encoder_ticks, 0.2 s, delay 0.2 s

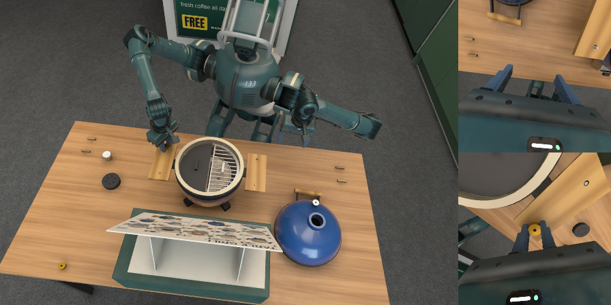R joints 134 23 -128 90 -48 77 148, 477 -124 965, 0 0 -100, 98 -18 0, 23. L joints 118 80 -76 133 -56 115 -103, 255 302 1002, 2 0 -100, 26 -97 0, 85. Torso joints 257. Base. Camera 961 322 1879, -52 -20 -83, -43 90 5
3575,2306,591,3067,1498,2924,3732,23,3387,2953,1189,3565,1410,3356,878,85,257,0,0,2048

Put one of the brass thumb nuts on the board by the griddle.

3575,2306,591,3067,1498,2924,3732,38,3387,2953,1189,3565,1410,3356,878,85,257,0,0,2048
